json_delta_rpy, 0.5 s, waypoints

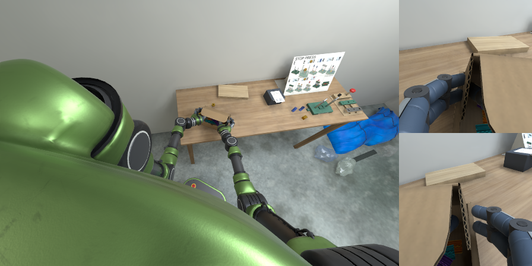R 625 92 103, 93 9 -36, 10 -100 0, 16, tips 0 -17 145, 12 16 147, -12 16 147. L 607 286 104, 93 10 -36, 10 -99 0, 0, tips 0 7 144, 12 -7 145, -12 -8 145. Base. Camera 87 31 919, 38 21 -90, 48 -88 0

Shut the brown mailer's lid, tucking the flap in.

{"right": {"position": {"x": -56.2, "y": -10.0, "z": 16.4}, "rotation": {"roll": -3.0, "pitch": 0.0, "yaw": 1.0}, "thumb": {"thumb_x": 0.0, "thumb_y": -0.1, "thumb_z": 0.0}, "index": {"index_x": 0.0, "index_y": -0.1, "index_z": -0.3}, "middle": {"middle_x": 0.0, "middle_y": -0.2, "middle_z": 0.0}}, "left": {"position": {"x": 0.0, "y": -0.6, "z": -1.4}, "rotation": {"roll": 0.1, "pitch": 0.3, "yaw": -0.2}, "thumb": {"thumb_x": 0.0, "thumb_y": -19.3, "thumb_z": -10.9}, "index": {"index_x": 0.0, "index_y": 15.9, "index_z": -7.5}, "middle": {"middle_x": 0.0, "middle_y": 16.2, "middle_z": -7.9}}, "base": {"forward": -0.1, "left": 0.0, "turn_left": 0.0}}
